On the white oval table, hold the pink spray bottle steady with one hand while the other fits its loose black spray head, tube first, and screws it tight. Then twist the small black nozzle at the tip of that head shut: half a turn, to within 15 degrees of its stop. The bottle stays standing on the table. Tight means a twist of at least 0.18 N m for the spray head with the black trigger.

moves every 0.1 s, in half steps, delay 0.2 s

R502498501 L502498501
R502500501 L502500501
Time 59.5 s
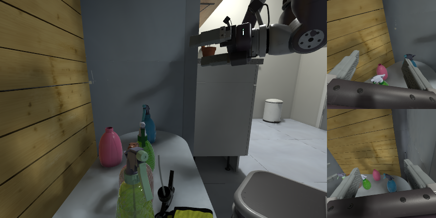C512 R553456460406515469469504595094e632385463 L521484367413510549548540578094e556415318

R502508501e500510500 L502508501e500510500
R502518501e500520500 L502518501e500520500
R502526501e500528500 L502526501e500528500
R502534501e500536500 L502534501e500536500
R502542501e497544501 L502542501e500544500
R502550501e497550503 L502548501e500550500
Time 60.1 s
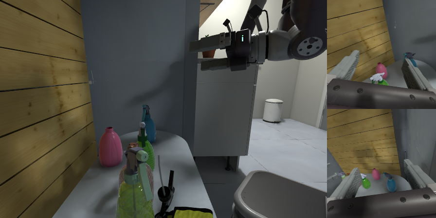C512 R553461460406515469469504595094e632391463 L521489367413510549548540578094e556422318

R501550503e497550503 L502548501e498550499
R502544501e500546500 L502544501e500546500
R502540501e501542498 L500540500e499542502
R502542501e500544500 L502540501e499542502
R502542501e500542500 L502540501e500542500
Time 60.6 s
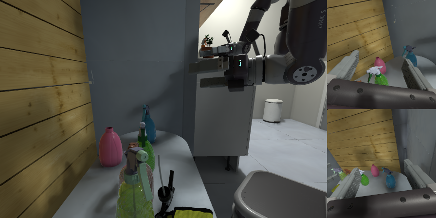C512 R552473461406515469469504595094e631402463 L521501367413510549549540578094e556433318

R502542501e500542500 L502540501e500542500
R502542501e500542500 L502542501e500544500
R502542501e500544500 L502542501e500544500
R502538501e501540498 L500538500e500538500
R502538501e500540500 L500538500e500540500
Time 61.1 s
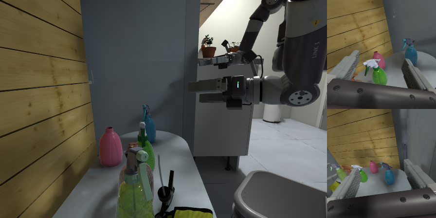C512 R553486461406515469469504595094e631414463 L521514367413510549548540578094e556445318

R502536501e500538500 L502536501e500538500
R502538501e500540500 L502538501e500540500
R502540501e500542500 L502538501e500540500
R502540501e500542500 L502538501e500540500
R502536501e500538500 L502536501e500538500
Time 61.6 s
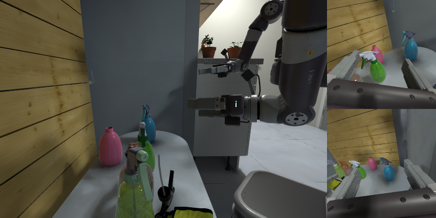C512 R553497461406515469469504595094e631425463 L521525367413510549548540578094e556456318

R502536501e500536500 L502536501e500538500
R502536501e500538500 L500536500e500538500
R500536500e500538500 L500536500e500538500
R500534500e500536500 L502534501e500536500
R502534501e500536500 L502534501e500536500
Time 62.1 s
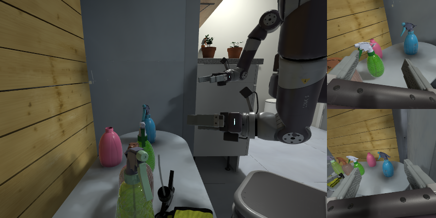C512 R553508460406515469469504595094e631436463 L521536367413510549548540578094e556467318

R502534501e500536500 L502532501e500534500
R502526501e503530499 L502526501e501526503
R502516501e506522496 L500516500e501516503
R502508501e505512498 L500508500e499510502
Re500504500 Le498504499
